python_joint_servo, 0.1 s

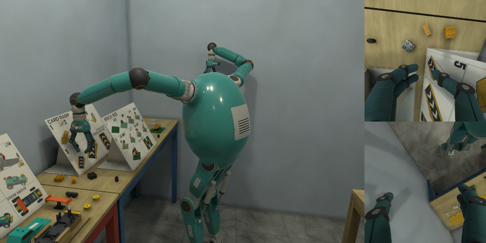R joints -53 108 98 107 -61 113 123, 293 -414 381, 0 1 -100, 0 100 1, 126, tips 0 -75 146, 12 74 147, -12 74 147. L joints 100 122 -118 82 -68 67 5, 239 702 122, 0 0 -100, 84 54 0, 27, tips 0 22 146, 12 -22 146, -12 -21 146. Torso joints 467. Base. Camera -858 1268 568, 63 -74 -26, -76 -65 2
right.servo_j([-0.918, 1.889, 1.713, 1.872, -1.066, 1.977, 2.152])
right.gripper.move(0.126)
right.move_thumb(0.000, -0.075, 0.146)
right.move_index(0.012, 0.074, 0.147)
right.move_middle(-0.012, 0.074, 0.147)
left.servo_j([1.746, 2.129, -2.066, 1.434, -1.181, 1.175, 0.080])
left.gripper.move(0.027)
left.move_thumb(0.000, 0.022, 0.146)
left.move_index(0.012, -0.022, 0.146)
left.move_middle(-0.012, -0.021, 0.146)
torso.move(0.467)
base.move(0.000, 0.000, 0.000)

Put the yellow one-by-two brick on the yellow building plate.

right.servo_j([-0.921, 1.890, 1.710, 1.872, -1.068, 1.974, 2.151])
left.servo_j([1.725, 2.082, -2.207, 1.264, -1.038, 1.100, 0.137])
left.gripper.move(0.026)
left.move_thumb(0.000, 0.023, 0.145)
